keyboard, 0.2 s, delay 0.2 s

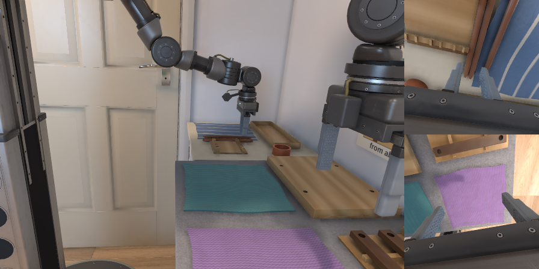R 209 155 318, 0 100 0, 15 0 -99, 110. L 177 287 983, 0 100 0, -9 0 100, 33. Base. Camera 335, 2 30 95, 100 -5 0

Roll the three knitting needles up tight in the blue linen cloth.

L> f11 s1
